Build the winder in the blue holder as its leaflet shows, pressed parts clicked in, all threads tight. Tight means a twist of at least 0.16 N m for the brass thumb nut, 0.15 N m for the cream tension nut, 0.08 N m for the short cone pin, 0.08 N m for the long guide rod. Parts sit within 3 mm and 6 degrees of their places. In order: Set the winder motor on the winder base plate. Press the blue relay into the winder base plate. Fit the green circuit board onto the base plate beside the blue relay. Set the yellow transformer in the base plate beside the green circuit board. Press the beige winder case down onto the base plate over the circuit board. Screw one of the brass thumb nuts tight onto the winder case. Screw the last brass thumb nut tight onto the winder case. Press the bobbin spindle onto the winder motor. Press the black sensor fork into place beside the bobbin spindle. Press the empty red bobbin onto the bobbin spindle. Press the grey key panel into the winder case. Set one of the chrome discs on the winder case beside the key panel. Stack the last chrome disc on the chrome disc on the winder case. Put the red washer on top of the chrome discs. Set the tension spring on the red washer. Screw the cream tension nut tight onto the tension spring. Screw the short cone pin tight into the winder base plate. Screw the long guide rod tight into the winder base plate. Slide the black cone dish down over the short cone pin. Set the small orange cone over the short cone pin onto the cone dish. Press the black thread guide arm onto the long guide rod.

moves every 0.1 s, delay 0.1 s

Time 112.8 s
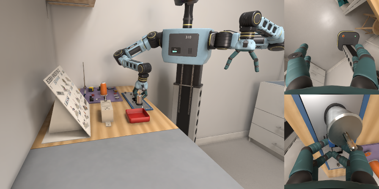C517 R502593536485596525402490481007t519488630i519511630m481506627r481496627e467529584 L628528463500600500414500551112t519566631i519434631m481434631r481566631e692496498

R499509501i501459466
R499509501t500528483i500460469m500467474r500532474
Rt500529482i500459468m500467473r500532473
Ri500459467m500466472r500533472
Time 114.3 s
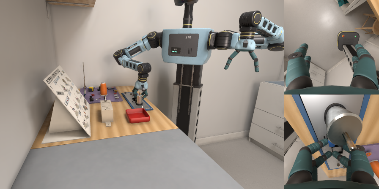C517 R502592536486596525402491481014t518485630i519516630m481510628r481492628e467529585 L628528463500600500414500551112t519566631i519434631m481434631r481566631e692496498

Rt500498500
hold
hold
Rt499498500
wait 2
R499487501501500495500t500495501i500503501m500507502r500492502
R495474501502500491500t501493501i500504500m500509502r500489502
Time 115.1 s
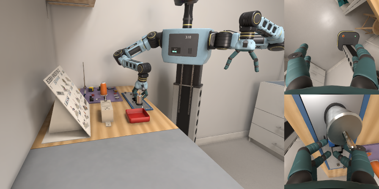C517 R502592536486596525402491481018t517483629i519517630m481511628r481491628e467529585 L628528463500600500414500551112t519566631i519434631m481434631r481566631e692496498

R479464504503500491500t501495501m500509502r500489502
R462462507t501499501i500503500r500493502
R442468511502499498500m500504501r500496501
R428476514502498500500
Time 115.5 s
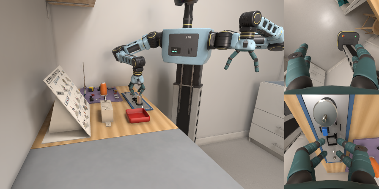C517 R495582538494596527402500481027t518477631i519521631m481520630r481480630e464523589 L628528463500600500414500551112t519566631i519434631m481434631r481566631e692496498

R420484516
R417488516502498501500
R416490516502498501500
R416491516502498501500
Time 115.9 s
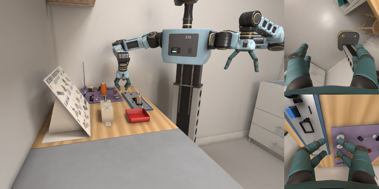C517 R470576543494596529402501479027t519478631i519522631m481522631r481479631e462511601 L628528463500600500414500551112t519566631i519434631m481434631r481566631e692496498

R416491516502498502500
R416491516502498502500
R416491516502498502500
R417492516502498502500
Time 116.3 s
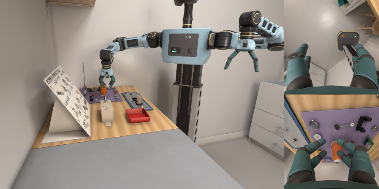C517 R442573549494595531403501477027t519478631i519522631m481522631r481479631e462506605 L628528463500600500414500551112t519566631i519434631m481434631r481566631e692496498

R421494516501498502500
R426497515501498502500
R435503513501498502500
R446510511
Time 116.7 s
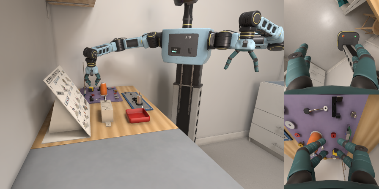C517 R416571555493595532403501475027t519478631i519522631m481522631r481479631e461507602 L628528463500600500414500551112t519566631i519434631m481434631r481566631e692496498

R462516507501498502500
R477519505
R489515502
R496510501
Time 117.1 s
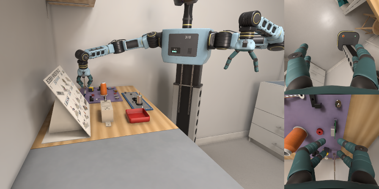C517 R404576558492594532403501474027t519478631i519522631m481522631r481479631e461511595 L627528463500600500414500551112t519566631i519434631m481434631r481566631e692496498

hold
hold
hold
hold
hold
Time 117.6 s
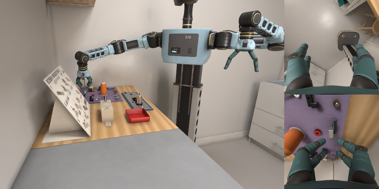C517 R403578558491594533404500473027t519478631i519522631m481522631r481479631e461512594 L628528463500600500414500551112t519566631i519434631m481434631r481566631e692496498

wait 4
R502499500
hold
hold
hold
R501505500
R501511499501499500500
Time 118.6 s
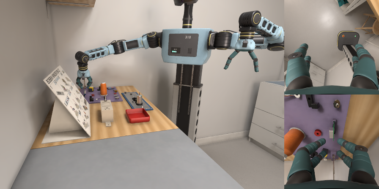C517 R403578558491594533404500473027t519478631i519522631m481522631r481479631e461512594 L628528463500600500414500551112t519566631i519434631m481434631r481566631e692496498

R501516499
R501517499
R501514500
R501511501
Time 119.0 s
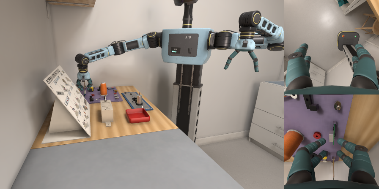C517 R403583557491594534404500473027t519478631i519522631m481522631r481479631e461513592 L628528463500600500414500551112t519566631i519434631m481434631r481566631e692496498

R500508501
R500505501
hold
hold
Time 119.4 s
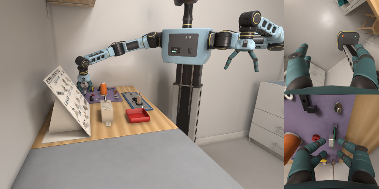C517 R403586557491594534404500473027t519478631i519522631m481522631r481479631e461515591 L628528463500600500414500551112t519566631i519434631m481434631r481566631e692496498

hold
Rt500505500i500496500m500496500r500504500
hold
Ri500496500m500496500
Rt500505500i500496500m500496500r500504500
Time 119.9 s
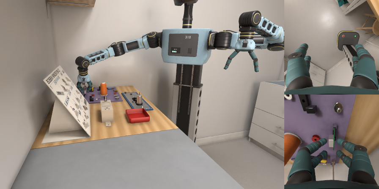C517 R403586557491594534404500473021t519482631i519519631m481519631r481481631e461515591 L628528463500600500414500551112t519566631i519434631m481434631r481566631e692496498

Ri500496500m500496500r500504500
Rt500505500i500496500m500496500r500504500
Rt500505500i500496500m500496500r500504500
Ri500496500m500496500r500504500
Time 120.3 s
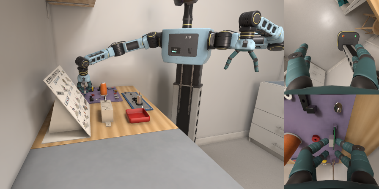C517 R403586557491594534404500473012t519487631i519515631m481515631r481485631e461515591 L628528463500600500414500551112t519566631i519434631m481434631r481566631e692496498

Rt500499500i500501500m500496500r500504500
Rt500506497i500490496m500492497r500508497
Rt500518491i500474486m500477487r500523487
Rt500526484i500462475m500467476r500533476
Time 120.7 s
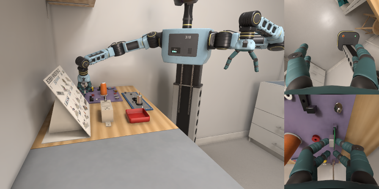C517 R403586557491594533404500473010t519488631i519514631m481510630r481490630e461515591 L628528463500600500414500551112t519566631i519434631m481434631r481566631e692496498

Rt500524486i500464476m500472480r500528480
Rm500473481
hold
hold
R501489501
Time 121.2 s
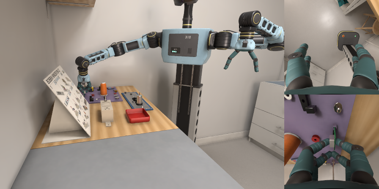C517 R403586557491594533404500473006t519491630i519513630m481505628r481495628e461515591 L627528463500600500414500551112t519566631i519434631m481434631r481566631e692496498

R503478500500500501500
R512465499
R526459496
R546464492
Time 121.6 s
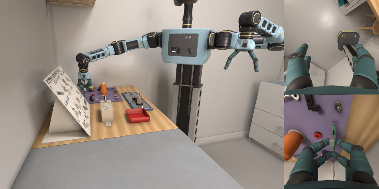C517 R405579557490594533404499472006t519491630i519513630m481505628r481495628e461513593 L627528463500600500414500551112t519566631i519434631m481434631r481566631e692496498

R564473489500500499500
R577485486
R583492485
R585496485500500498500
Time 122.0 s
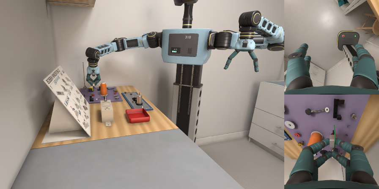C517 R425571552489594533404498472006t519491630i519513630m481505628r481495628e461507602 L628528463500600500414500551112t519566631i519434631m481434631r481566631e692496498

R585498485
R585498485
R585498485500500499500
R585499485
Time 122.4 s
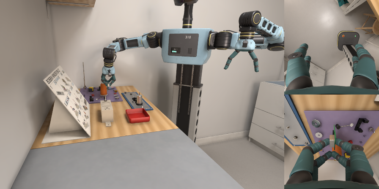C517 R452570546489594533404498471006t519491630i519513630m481505628r481495628e462507604 L628528463500600500414500551112t519566631i519434631m481434631r481566631e692496498

R585500485500499499500e499519472
R581503485t500522488i500463475
R576506486
R565512487500500498500e504519461
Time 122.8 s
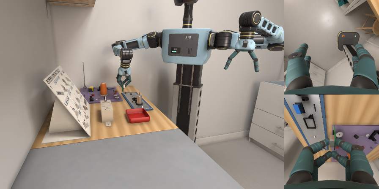C517 R478570540488594533405498470006t519491630i519513630m481505628r481495628e461513596 L628528463500600500414500551112t519566631i519434631m481434631r481566631e692496498

R553517489e504512464
R537521492e504507472
R524521495
R513515498
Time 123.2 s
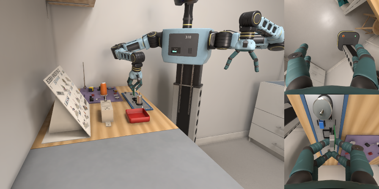C517 R495576535489594533405499470006t519491630i519513630m481505628r481495628e462518584 L628528463500600500414500551112t519566631i519434631m481434631r481566631e692495498

R506509499
hold
hold
R500500501
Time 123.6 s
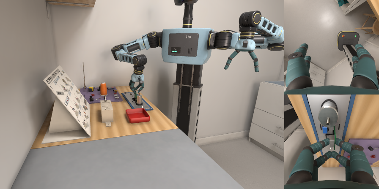C517 R497579535490594533405500470006t519491630i519513630m481505628r481495628e463520582 L628528463500600500414500551112t519566631i519434631m481434631r481566631e692495498

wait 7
R499500501
hold
hold
hold
R500500501499499501500
hold
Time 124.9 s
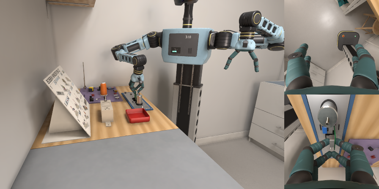C517 R497579535490594533405500470006t519491630i519513630m481505628r481495628e463520582 L628528463500600500414500551112t519566631i519434631m481434631r481566631e692495498

R500500500
R500501500
R500502500
R500502501
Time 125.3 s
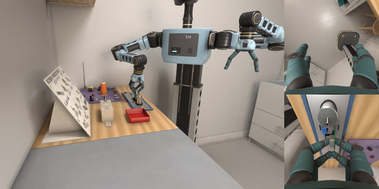C517 R497579534489594532405499469006t519491630i519513630m481505628r481495628e463520582 L628528463500600500414500551112t519566631i519434631m481434631r481566631e692495498

R500502501
R500501502
hold
R499500503
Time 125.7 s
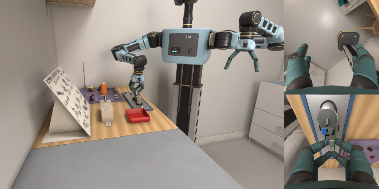C517 R497580534489594532405499469006t519491630i519513630m481505628r481495628e463520582 L628528463500600500414500551112t519566631i519434631m481434631r481566631e692495498

hold
hold
hold
R500500501
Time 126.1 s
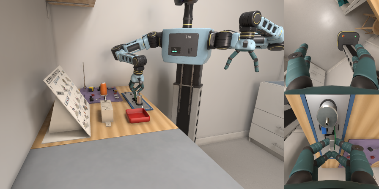C517 R496580535489594532405499469006t519491630i519513630m481505628r481495628e463520582 L628528463500600500414500551112t519566631i519434631m481434631r481566631e692495498

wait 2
R500501501
R500502500
hold
Rt500521489i500463474r500526481
